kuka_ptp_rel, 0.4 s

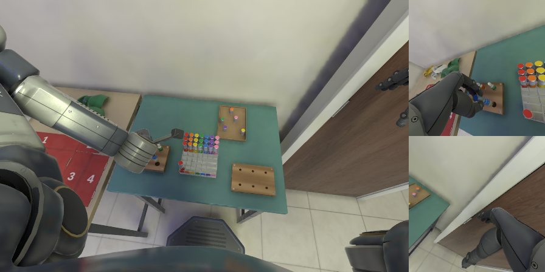R joints 82 75 -54 100 73 -91 8, 451 -420 1211, 0 0 -100, 100 0 0, 96, tips 15 -12 123, 21 106 124, 4 106 125, -13 107 122, -28 104 102. L joints 37 102 -136 133 -141 78 -34, 346 221 999, -1 0 -100, -83 -56 1, 9, tips 16 -33 124, 24 -56 125, 6 -58 126, -10 -40 62, -21 -40 56. Torso joints 701. Base. Head 7 59. Camera 100 8 1547, 51 6 -86, 12 -99 0

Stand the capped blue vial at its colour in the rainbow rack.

R: PTP_REL {A1 -0.04, A2 -0.11, A3 -0.13, A4 0.03, A5 -0.14, A6 0.09, A7 0.03}
L: PTP_REL {A1 -8.17, A2 2.43, A3 15.47, A4 -4.80, A5 17.49, A6 0.91, A7 -14.99}
L: GRIP(0.0)
L: SET_thumb({thumb_x 0.1, thumb_y -6.1, thumb_z -2.7})
L: SET_index({index_x -0.9, index_y 2.9, index_z -1.8})
L: SET_middle({middle_x 0.3, middle_y 2.1, middle_z -1.4})
L: SET_ring({ring_x 0.1, ring_y -0.5, ring_z -3.0})
L: SET_little({little_x -0.4, little_y 0.1, little_z -2.3})
SET_torso({t1 1.0})
